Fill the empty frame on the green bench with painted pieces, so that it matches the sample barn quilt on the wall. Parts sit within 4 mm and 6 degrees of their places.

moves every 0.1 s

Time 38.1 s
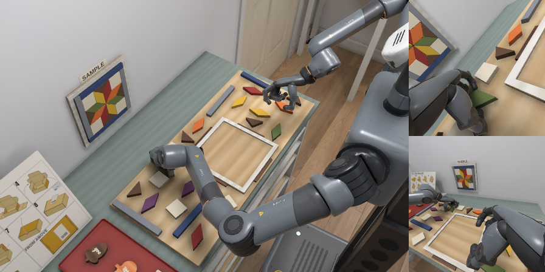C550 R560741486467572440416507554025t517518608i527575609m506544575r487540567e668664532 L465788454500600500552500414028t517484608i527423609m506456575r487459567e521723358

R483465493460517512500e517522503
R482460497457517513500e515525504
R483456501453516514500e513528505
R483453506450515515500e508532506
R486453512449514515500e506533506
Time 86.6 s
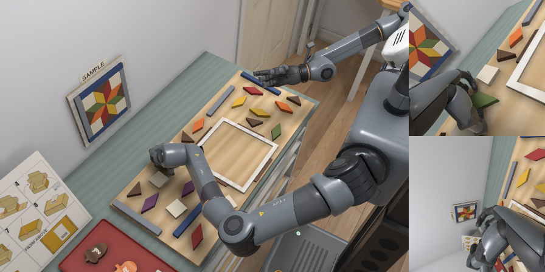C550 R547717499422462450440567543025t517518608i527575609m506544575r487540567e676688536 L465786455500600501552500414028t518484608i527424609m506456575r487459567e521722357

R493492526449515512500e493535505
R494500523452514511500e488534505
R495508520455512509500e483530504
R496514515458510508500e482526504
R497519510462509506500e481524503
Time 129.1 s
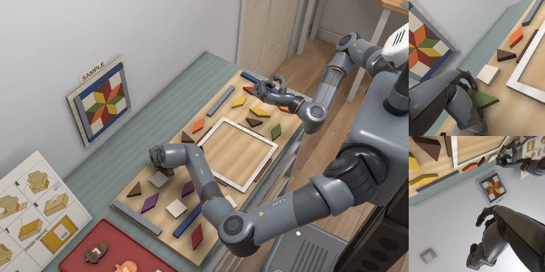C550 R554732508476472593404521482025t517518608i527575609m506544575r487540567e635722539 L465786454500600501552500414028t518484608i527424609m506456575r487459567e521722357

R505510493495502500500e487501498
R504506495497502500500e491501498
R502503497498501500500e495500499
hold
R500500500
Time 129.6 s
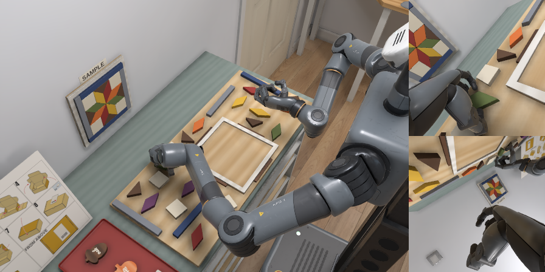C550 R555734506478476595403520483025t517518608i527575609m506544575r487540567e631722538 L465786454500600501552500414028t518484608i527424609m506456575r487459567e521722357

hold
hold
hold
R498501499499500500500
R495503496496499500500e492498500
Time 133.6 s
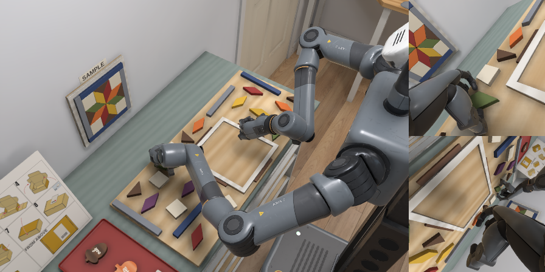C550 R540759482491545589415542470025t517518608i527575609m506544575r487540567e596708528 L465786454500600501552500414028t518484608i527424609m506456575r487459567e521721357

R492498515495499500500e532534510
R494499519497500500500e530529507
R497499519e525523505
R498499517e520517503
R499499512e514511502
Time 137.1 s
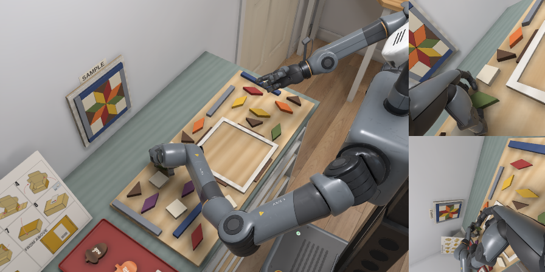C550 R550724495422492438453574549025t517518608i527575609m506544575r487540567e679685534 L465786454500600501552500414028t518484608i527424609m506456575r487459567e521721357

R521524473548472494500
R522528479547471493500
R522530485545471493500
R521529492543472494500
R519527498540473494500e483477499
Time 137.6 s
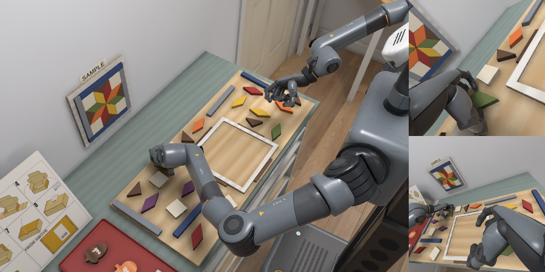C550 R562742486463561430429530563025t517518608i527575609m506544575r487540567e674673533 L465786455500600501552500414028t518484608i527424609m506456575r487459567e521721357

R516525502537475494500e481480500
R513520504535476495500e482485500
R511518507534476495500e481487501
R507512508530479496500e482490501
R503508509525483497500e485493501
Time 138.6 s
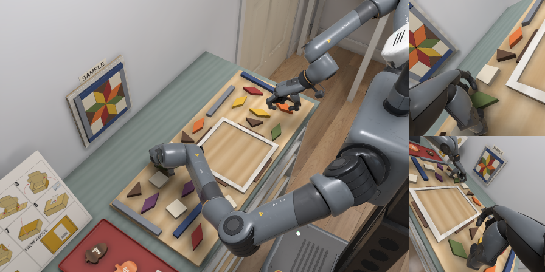C550 R569754495498600497402499521025t517518608i527575609m506544575r487540567e659664534 L465786454500600501552500414028t518484608i527424609m506456575r487459567e521722357

R499499502506496500500
R500500501
hold
hold
R500507500
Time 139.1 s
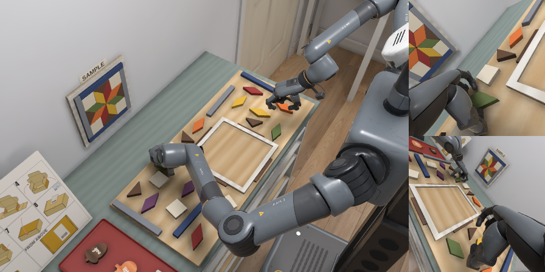C550 R569754495499600501402498518025t517518608i527575609m506544575r487540567e659664534 L465786454500600501552500414028t518484608i527424609m506456575r487459567e521721357

R500515500e483492498
R500526500e470487497
R499532500e461489496
R500534499e461496497
R500529499e469504499
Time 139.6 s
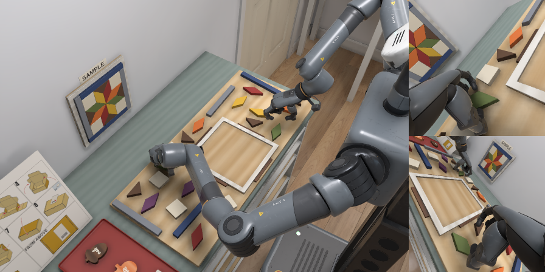C550 R568770495499600501402499518025t517518608i527575609m506544575r487540567e643660533 L465786454500600501552500414028t518484608i527424609m506456575r487459567e521722357

R500519500
R501510500
R501504500
hold
hold
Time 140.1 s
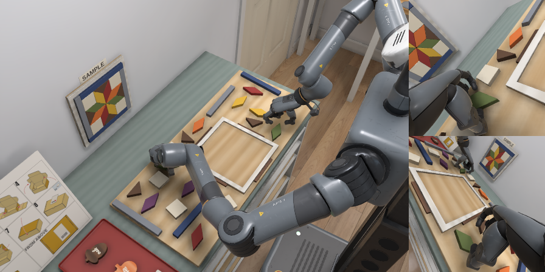C550 R569774495499600501402499518025t517518608i527575609m506544575r487540567e637662533 L465786454500600501552500414028t518484608i527424609m506456575r487459567e521722357

hold
hold
R500493500
R500485500
R501475500
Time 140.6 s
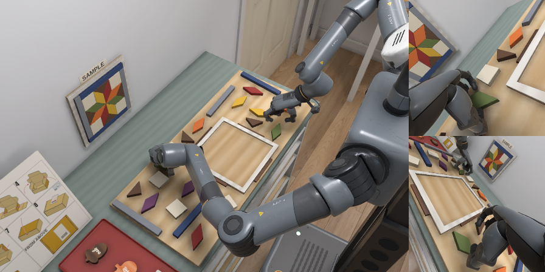C550 R569769495499600501402498518025t517518608i527575609m506544575r487540567e640660533 L465786454500600501552500414028t518484608i527424609m506456575r487459567e521722357

R501468500
R500467501
R500472500
R499481500
R499489500
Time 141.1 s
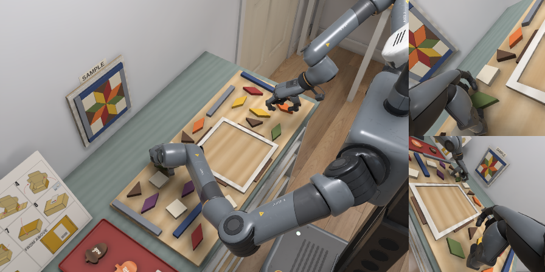C550 R569755495498600501402498518025t517518608i527575609m506544575r487540567e653656531 L465786455500600501552500414028t518484608i527424609m506456575r487459567e521722357

Re505503502
hold
hold
hold
hold
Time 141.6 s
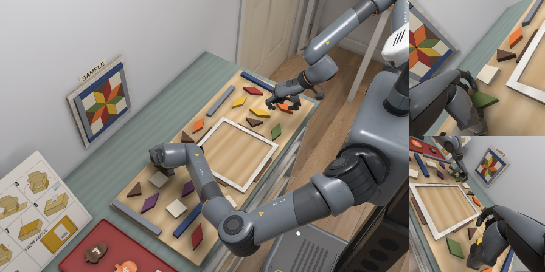C550 R568755495498600501402498518025t517518608i527575609m506544575r487540567e655657531 L465786454500600501552500414028t518484608i527424609m506456575r487459567e521721357

R500499499499501500500
R500499499494504501500
R500498498488508502500e512506501
R499497496482512503500
R497493494475516505500e521512502
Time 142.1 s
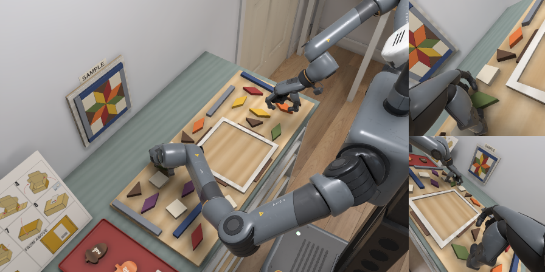C550 R568753493493598481405500532025t517518608i527575609m506544575r487540567e659660532 L465786454500600501552500414028t518484608i527424609m506456575r487459567e521722357

R494489493468520508500e526517502
R489483493462523510500e529523503
R484477495456526512500e529529503
R480470501452528514500e529534502
R478465507448529516500e528540501
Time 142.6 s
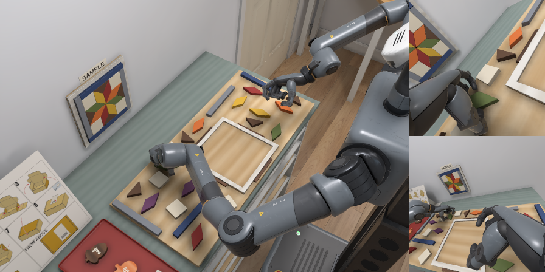C550 R559740490453554430427520565025t517518608i527575609m506544575r487540567e674672533 L465786455500600501552500414028t518484608i527424609m506456575r487459567e521722357

R478461514445529518500e524546501
R481464524443528519500e520550499 Le500501501
R484469531443528519500e514552498 Le501500500
R488478535444527518500e509553497
R492491537446525516500e503553495
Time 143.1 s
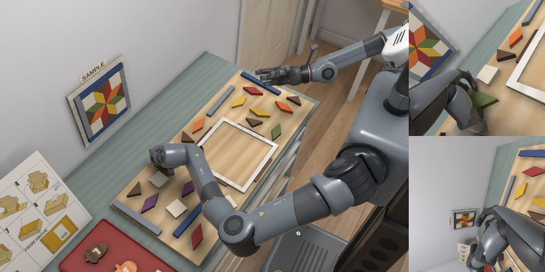C550 R549721506417462458444565552025t517518608i527575609m506544575r487540567e683698532 L465786455500600501552500414028t518484608i527424609m506456575r487459567e521722357

R495502534449522514500e497548494
R497512527454520512500e493543495
R498519520459517509500e490539494
R499522513465514506500e489532494
R499522507472511504500e489527494
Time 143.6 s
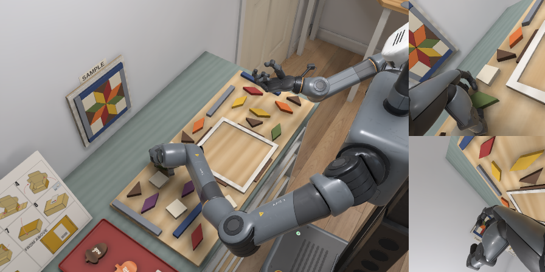C550 R548729519425439525441579513025t517518608i527575609m506544575r487540567e679720529 L465786454500600501552500414028t518484608i527424609m506456575r487459567e521722357

R499519503479509503500e490521495
R500514500486506502500e493514497
R500507500492503501500e496506499
hold
R500500500
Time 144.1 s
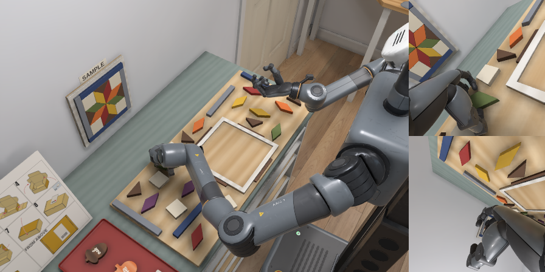C550 R548734520429443542439579502025t517518608i527575609m506544575r487540567e675727528 L465786454500600501552500414028t518484608i527424609m506456575r487459567e521722357

hold
hold
hold
R500498500502499499500
R501494501506498499500e504495500
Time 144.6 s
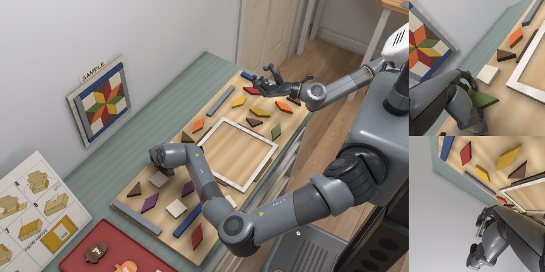C550 R548733520428443539439579504025t517518608i527575609m506544575r487540567e676726528 L465786454500600501552500414028t518484608i527424609m506456575r487459567e521722357

R502489501511497499500e507492500
R503486501516495498500e509487501
R503482499521493496500e511482502
R503481495526491495500e513478503
R503481491531488494500e513473503
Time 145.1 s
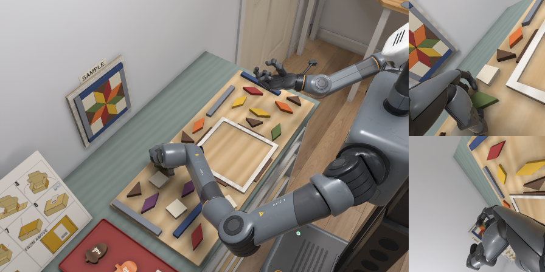C550 R549726519422439513443579523025t517518608i527575609m506544575r487540567e681718529 L465786455500600501552500414028t518484608i527424609m506456575r487459567e521722357

R504484486535486492500e512469502
R504490480539484489500e511466502
R505497474543483487500e506462503
R506505471546480486500e503459504
R509514470548478484500e499458503 Le501502499
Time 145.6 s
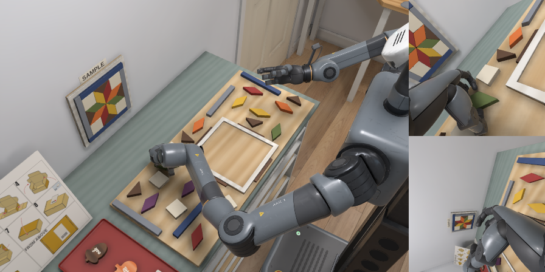C550 R552724504418480446445556562025t517518608i527575609m506544575r487540567e685699530 L465786454500600501552500414028t518484608i527424609m506456575r487459567e521722357

R511522471549477483500e494458503 Le501502500
R514527473549475483500e489459502
R517532478549474483500e484462503
R518532484548474483500e480463503
R518531490545474484500e476467503
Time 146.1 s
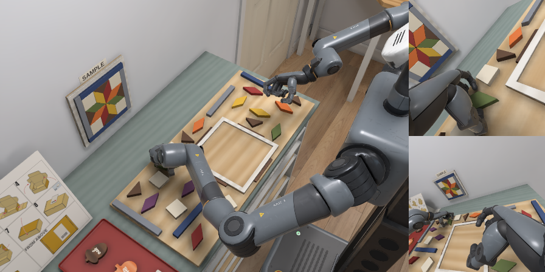C550 R561742492456562435426516565025t517518608i527575609m506544575r487540567e679678532 L465786455500600501552500414028t518484608i527424609m506456575r487459567e521723357

R516526496542474486500e474471503
R514521499539475488500e473476503
R511516502535478490500e473480502
R507511503530481492500e475485502
R504507502526483493500e477489502
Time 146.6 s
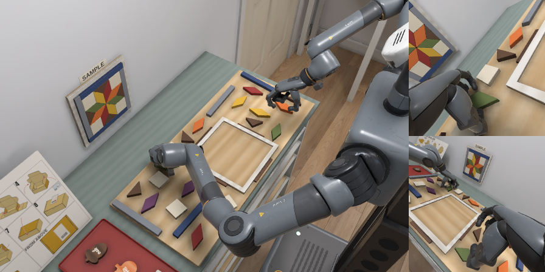C550 R568753494492597478406500534025t517518608i527575609m506544575r487540567e666666533 L465786454500600501552500414028t518484608i527424609m506456575r487459567e521722357

R502504502521486495500e480492501
R500502502516489497500e484494500
R500501501512492498500
R500500500507495499500
hold
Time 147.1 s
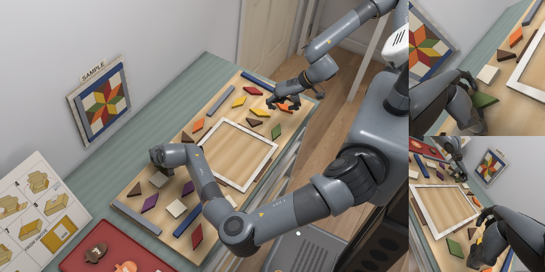C550 R569754495498600501402498518025t517518608i527575609m506544575r487540567e658663534 L465786454500600501552500414028t518484608i527424609m506456575r487459567e521722357

hold
R500507500500500500500
R500515500
R500526500e471491498
R500533500e460490496
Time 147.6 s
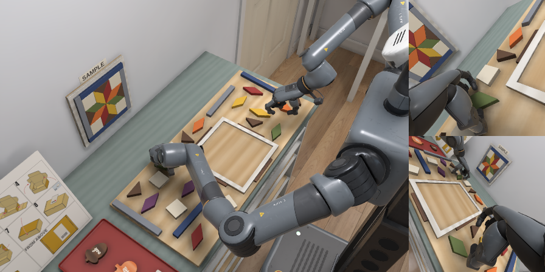C550 R569762496498600501402498518025t517518608i527575609m506544575r487540567e652661534 L465786455500600501552501414028t518484608i527424609m506456575r487459567e521722357

R500533500e461495497
R500528499
R500519499
R501511499
hold
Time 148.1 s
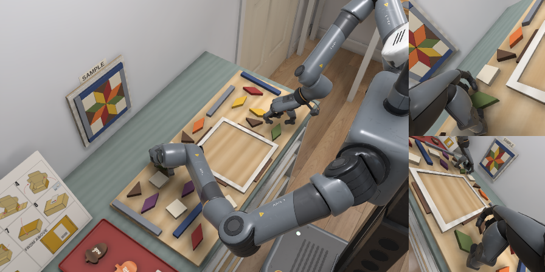C550 R569774495499600501402498518025t517518608i527575609m506544575r487540567e638662533 L465786455500600501552500414028t518484608i527424609m506456575r487459567e521722357

R500501500
hold
hold
hold
R500493500
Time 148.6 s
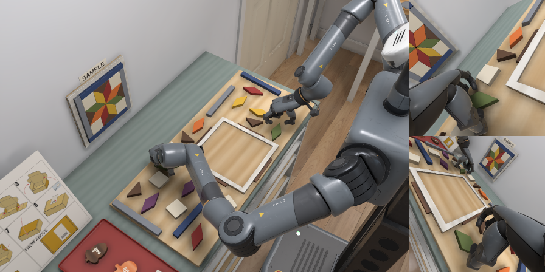C550 R569774495499600501402498518025t517518608i527575609m506544575r487540567e637662533 L465786455500600501552500414028t518484608i527424609m506456575r487459567e521722357

R500485501
R500475501
R501468500
R501467500
R500472500e528498498
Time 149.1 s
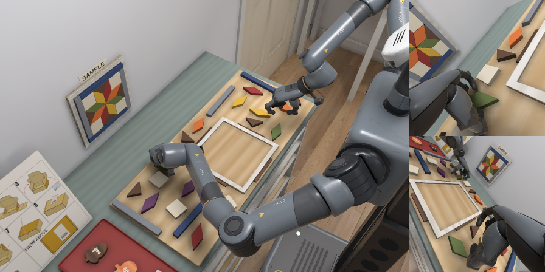C550 R569760495498600501402498518025t517518608i527575609m506544575r487540567e649656532 L465786454500600501552500414028t518484608i527424609m506456575r487459567e521722357

R499481500500500499500e519502500
R500490500
R500496500
R500499500
hold
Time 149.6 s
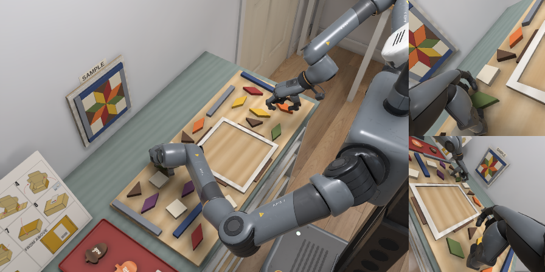C550 R569755495499600501402499518025t517518608i527575609m506544575r487540567e655657531 L465786454500600501552500414028t518484608i527424609m506456575r487459567e521722357

hold
R500500500
R500499499498501501500
R499498498495503502500
R499497497492505502500e506501500
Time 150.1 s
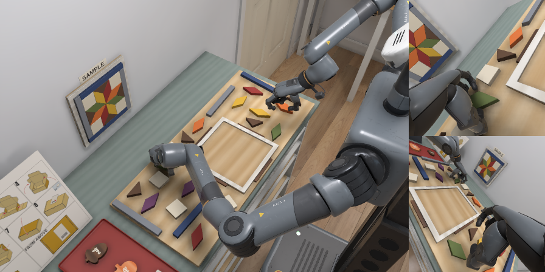C550 R568754495497600496402498521025t517518608i527575609m506544575r487540567e656658532 L465786454500600501552500414028t518484608i527424609m506456575r487459567e521722357

R498496495488507503500e507500499
R496494494484509505500e511503500
R494491492479511506500e515507501
R492487491475513507500e517509501
R490483490472514508500e518512501
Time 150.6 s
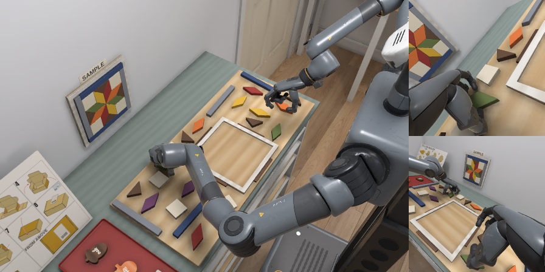C550 R565749489482591463409499540025t517518608i527575609m506544575r487540567e662660532 L465786454500600501552500414028t518484608i527424609m506456575r487459567e521722357

R487477489468515510500e519515502
R484471489464516512500e520518503
R483465492460517513500e519521502
R482459495457516514500e518525504
R482453499453516515500e515529504
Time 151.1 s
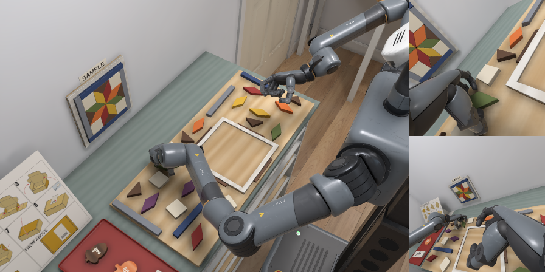C550 R555729484448539424422516561025t517518608i527575609m506544575r487540567e672670533 L465786454500600501552501414028t518484608i527424609m506456575r487459567e521722357

R484450505450515516500e511533504
R487449511448513517500e508535505
R490449517446512518500e504538506
R493454523444511518500e498539507
R496462528444509518500e492540507
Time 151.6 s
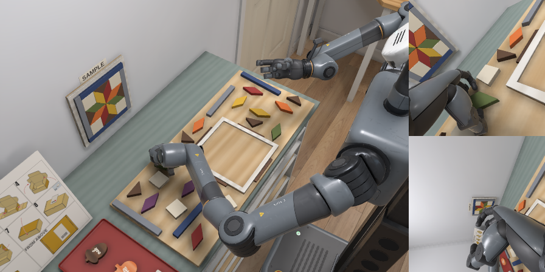C550 R549699493435447446424547545025t517518608i527575609m506544575r487540567e676688536 L465786455500600501552501414028t518484608i527424609m506456575r487459567e521722357

R498472530444507518500e488540508
R500483530445505517500e483538507
R500494528447504516500e477537506
R499505524450503515500e472533506
R499515517453502513500e468528505
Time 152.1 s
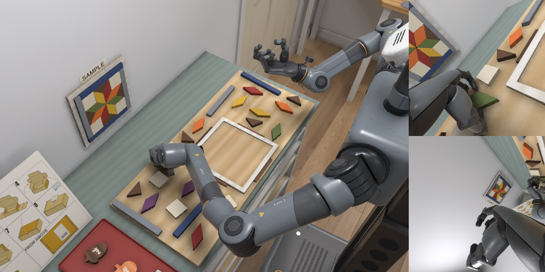C550 R549694510457413524411545502025t517518608i527575609m506544575r487540567e665707540 L465786454500600501552500414028t518484608i527424609m506456575r487459567e521722357

R498522510456501511500e467524504
R498528503460501508500e464520502
R498531497464502507500e462516502
R499531493468502505500e463512500
R500530489473502504500e465509499
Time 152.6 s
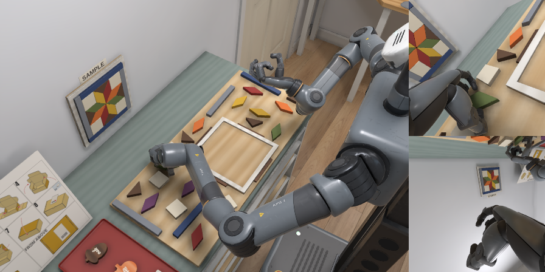C550 R549711511469443576405525480025t517518608i527575609m506544575r487540567e646716541 L465786454500600501552500414028t518484608i527424609m506456575r487459567e521722357

R502529487477502503500e466506498
R503527486481502502500e468503497
R505523487484502501500e471501496
R506519488488503500500e474499497
R506516489491502500500e477499496
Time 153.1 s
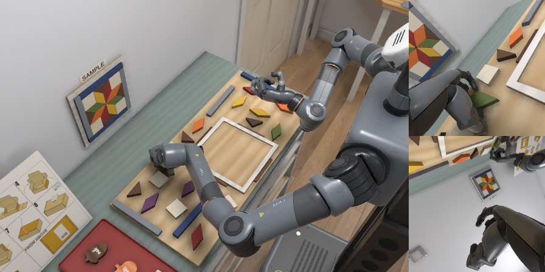C550 R551724505474466591404515478025t517518608i527575609m506544575r487540567e630718540 L465786454500600501552500414028t518484608i527424609m506456575r487459567e521722357

R505513491493502501500e482499497
R504510494495502500500e486500497
R503507496496501500500e489498498
R503504497e493498499
hold
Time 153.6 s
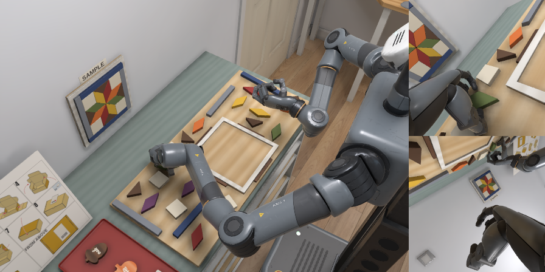C550 R553729502476473593403513479025t517518608i527575609m506544575r487540567e623717539 L465786454500600501552500414028t518484608i527424609m506456575r487459567e521723357

hold
hold
R499500499
R496501497498499499500e496499499
R493503493496498499500e489496498
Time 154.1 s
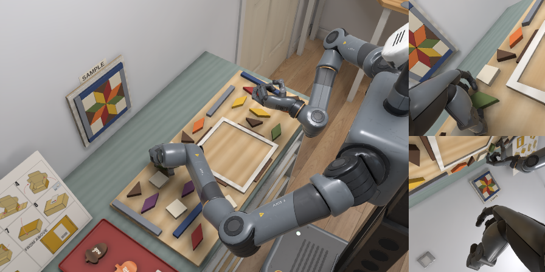C550 R552729501475475593403513478025t517518608i527575609m506544575r487540567e622717539 L465786455500600501552500414028t518484608i527424609m506456575r487459567e521722357

R489505488495496498500e483493497
R485507483493495497500e475489495
R482508479491494496500e470485493
R481510476491493495500e466480490
R482512473492493493500e463476487
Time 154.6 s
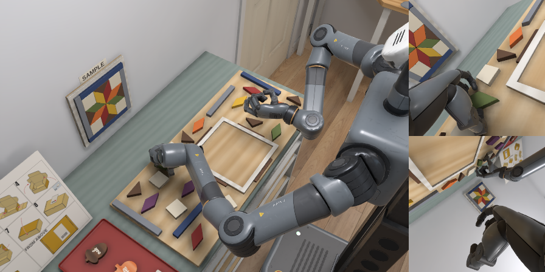C550 R542734491464489593407516466025t517518608i527575609m506544575r487540567e608710535 L465786454500600501552500414028t518484608i527424609m506456575r487459567e521722357

R485513472493494492500e461471484
R488514473494495491500e460465479
R491515477497497491500e461460475
R494514483500499491500e464457470 Le500499499
R497512491502501492500e469455468
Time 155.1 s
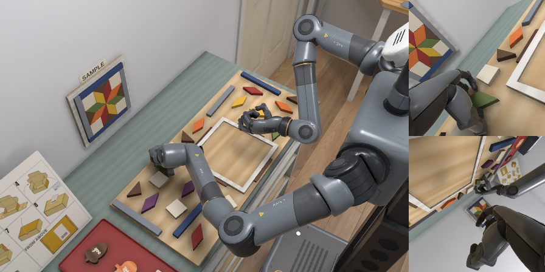C550 R537742479458499591412528460025t517518608i527575609m506544575r487540567e586691523 L465786454500600501552500414028t518484608i527424609m506456575r487459567e521722357

R500509500504504494500e474455464
R502504508506507496500e478453459
R504500515507509499500e483455457
R506494519507511502500e489460458
R508490522507512505500e493465458
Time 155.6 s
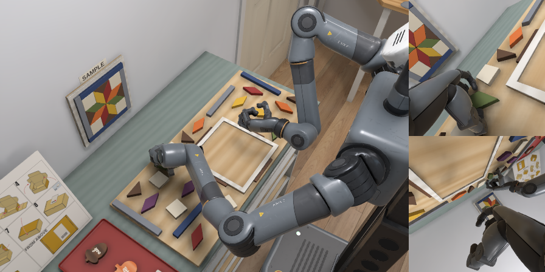C550 R538742485470489595409533475025t517518608i527575609m506544575r487540567e575668501 L465786454500600501552500414028t518484608i527424609m506456575r487459567e521722357

R509486523506512508500e497469461
R509484522505511509500e500475465
R508484519505509509500e501480470
R507486515504507508500e502485476
R505489510503505506500e502490483
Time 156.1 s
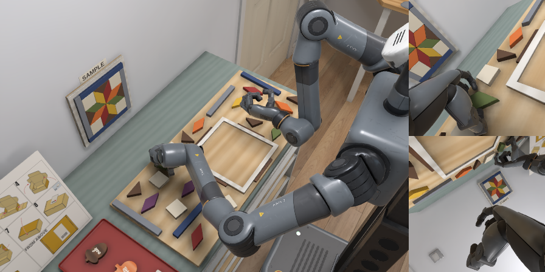C550 R544733496491476597402518495025t517518608i527575609m506544575r487540567e575655483 L465786454500600501552500414028t518484608i527424609m506456575r487459567e521722357

R503494506502503504500e501496490
hold
R500500500500501500500
hold
hold
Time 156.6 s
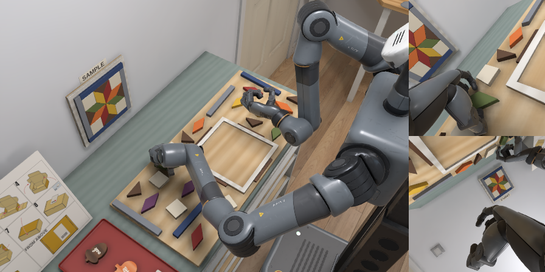C550 R544732497494474596401516498025t517518608i527575609m506544575r487540567e575654481 L465786455500600501552500414028t518484608i527424609m506456575r487459567e521722357

hold
R499503495497500499500
R497507488493499496500e500504514
R494510480489498493500e501508526
R490509474485498492500e503511535
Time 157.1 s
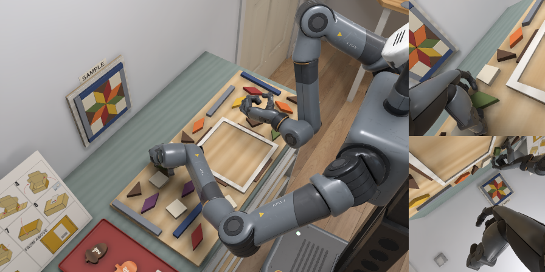C550 R542736491491487599403523494025t517518608i527575609m506544575r487540567e575655487 L465786454500600501552501414028t518484608i527424609m506456575r487459567e521722357

R485504470482497492500e506515542
R479495471480495493500e510519547
R474484477480495496500e515521551
R470471489482495499500e522523554
R469460504485496502500e528525554
